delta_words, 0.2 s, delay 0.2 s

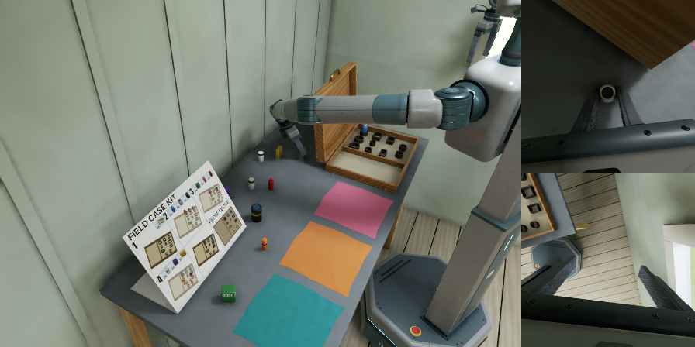R 1028 644 1762, 0 100 0, 81 0 59, 128. L 195 1000 1493, 43 89 12, 27 -1 -96, 34. Base. Camera 1045, 0 61 80, 100 0 0

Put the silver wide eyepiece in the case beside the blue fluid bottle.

R right 0 tipaway 0 L left 15 up 54 near 11 tipaway 1 ccw 1 close 4 B500500500
